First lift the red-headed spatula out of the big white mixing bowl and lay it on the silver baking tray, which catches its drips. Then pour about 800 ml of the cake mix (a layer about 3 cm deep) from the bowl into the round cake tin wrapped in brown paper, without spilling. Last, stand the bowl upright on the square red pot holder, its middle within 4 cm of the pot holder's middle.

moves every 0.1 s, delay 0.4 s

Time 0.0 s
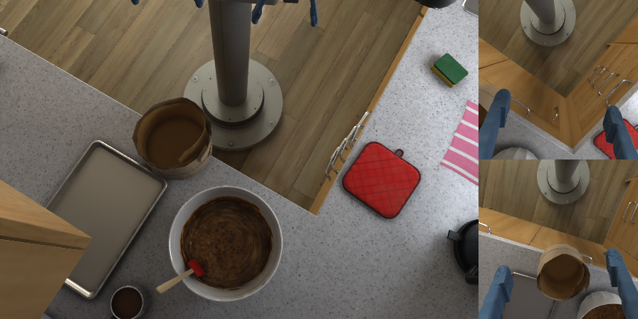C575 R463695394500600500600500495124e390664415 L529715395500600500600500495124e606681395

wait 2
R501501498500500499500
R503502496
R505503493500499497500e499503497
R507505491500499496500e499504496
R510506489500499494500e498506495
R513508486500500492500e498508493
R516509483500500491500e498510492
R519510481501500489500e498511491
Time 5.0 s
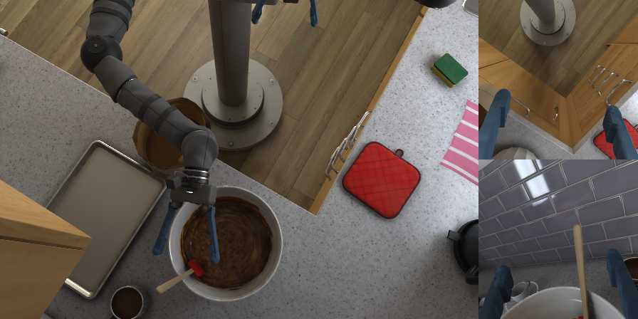C575 R471741258487516402404523517124e419727378 L529715395500600500600500495124e606681395

hold
hold
R500500500
hold
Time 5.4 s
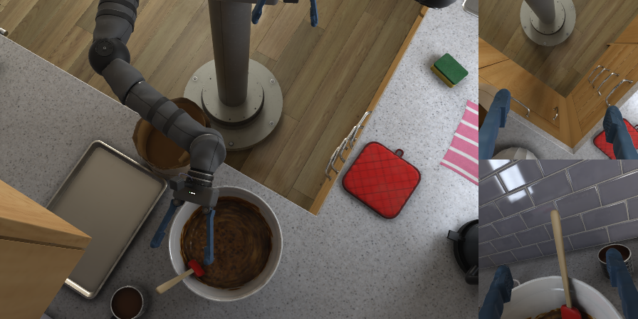C575 R467749260475522406407522529124e422728378 L529715395500600500600500495124e606681395

hold
R499501493500500500460
R497503485500500500460
R494506474500500500460
R492509466
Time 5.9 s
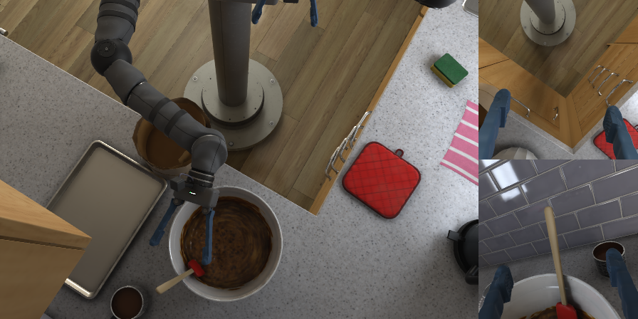C575 R467750260473523407408521532124e423729378 L529715395500600500600500495124e606681395

R491510464
R492509467500499500460
R494506476500499500460
R495504483500499500461
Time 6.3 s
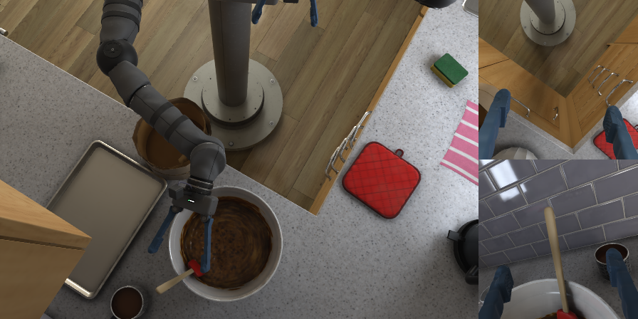C575 R465751254473524407408521532123e427729378 L529715395500600500600500495124e606681395

hold
R499502496500500500500
hold
R500500500500500500464
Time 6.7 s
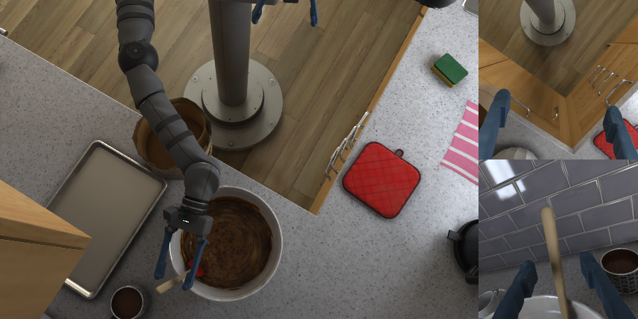C575 R463754244473524407408521532046e439730378 L529715395500600500600500495124e606681395

hold
hold
hold
hold
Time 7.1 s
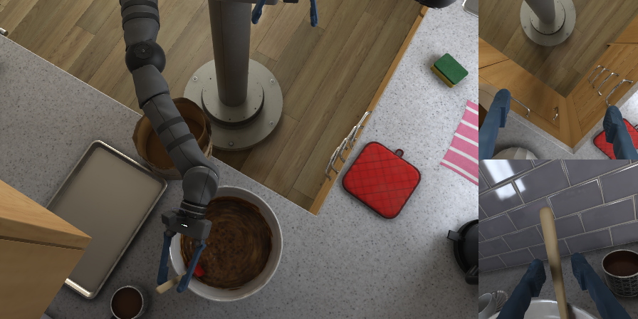C575 R462754242473524407408521532031e444731378 L529715395500600500600500495124e606681395

R500497500
R500493500
R500485500
R500478500
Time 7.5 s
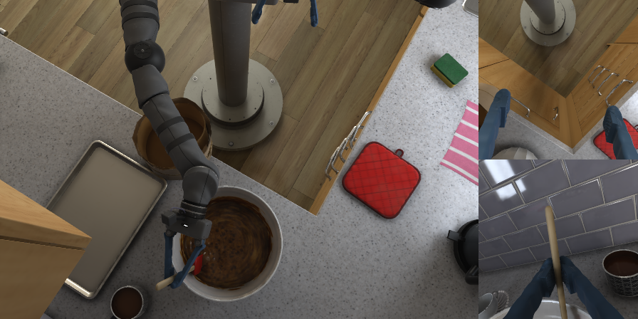C575 R462754242473524407408522532000e443731378 L529715395500600500600500495124e606681395

R500472500
R501468501
R502464502
R503459504
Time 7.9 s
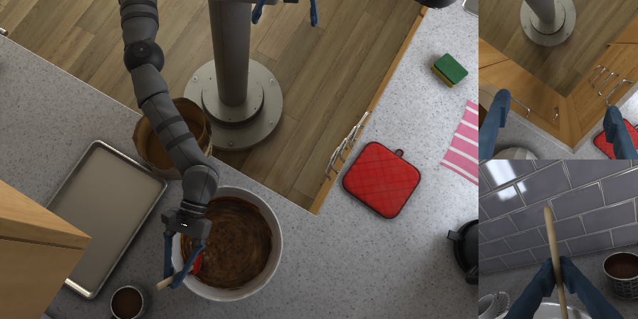C575 R462751242473524407408521532000e443730378 L529715395500600500600500495124e606681395

R506454505
R507451506e501472502
R508450506
R508452506
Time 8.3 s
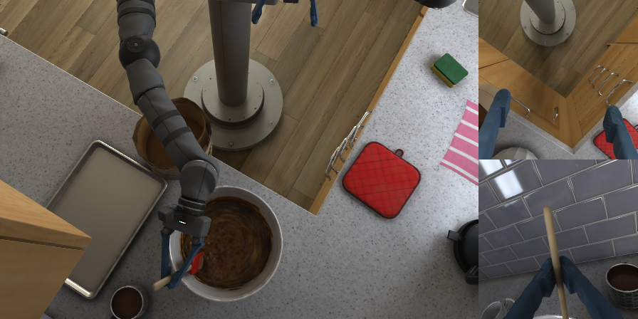C575 R462740242473524407408521532000e442725378 L529715395500600500600500495124e606681395

R506462505
R504472504
R502485502
hold
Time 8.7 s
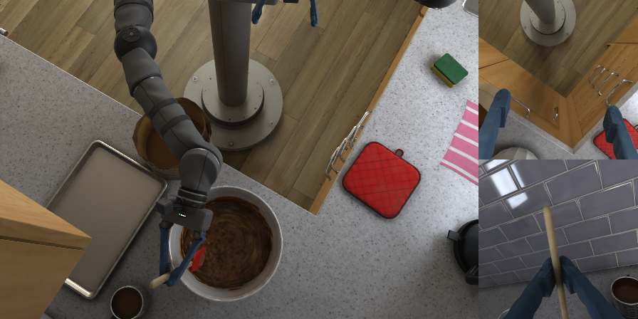C575 R465724244473523407407521532000e441716378 L529715395500600500600500495124e606681395

hold
hold
hold
hold
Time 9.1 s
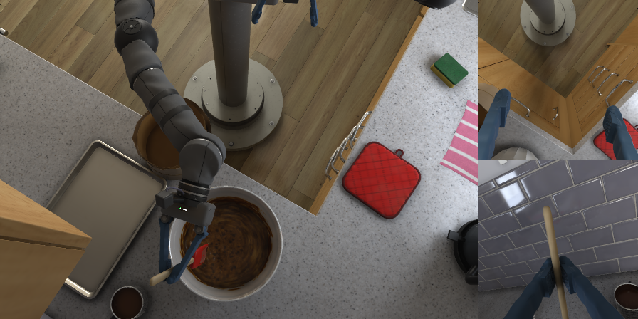C575 R466714246473524407408521532000e443710379 L529715395500600500600500495124e606681395

hold
hold
hold
hold
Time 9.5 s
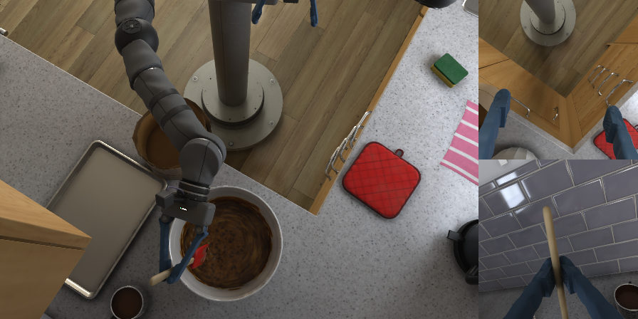C575 R466714246473524407408521532000e443710379 L529715395500600500600500495124e606681395

hold
hold
hold
hold
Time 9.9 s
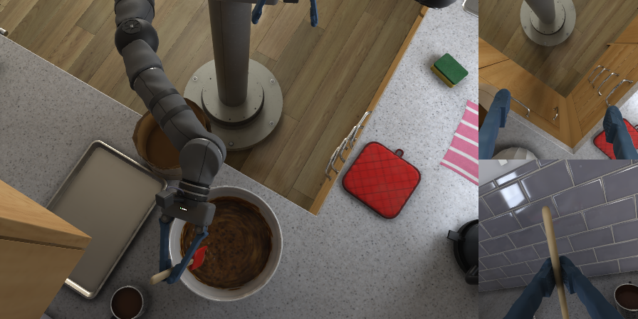C575 R466714246473524407408521532000e443710379 L529715395500600500600500495124e606681395

hold
hold
hold
hold
